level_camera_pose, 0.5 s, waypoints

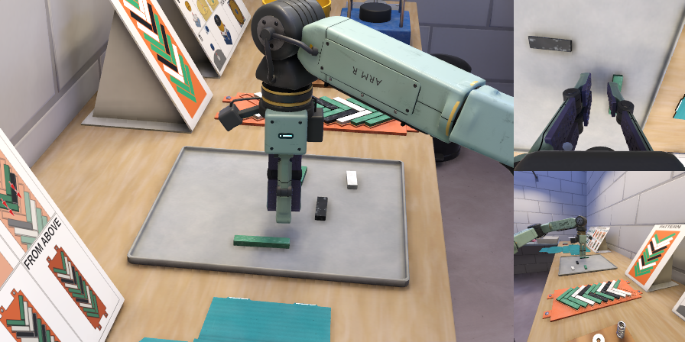R 40 535 934, 0 100 0, -4 0 -100, 21. Base. Camera 586, 0 46 89, 100 -1 0
R510634483500600500496500400021 B500500500

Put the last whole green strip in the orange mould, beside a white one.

R511636477500600500492500400021
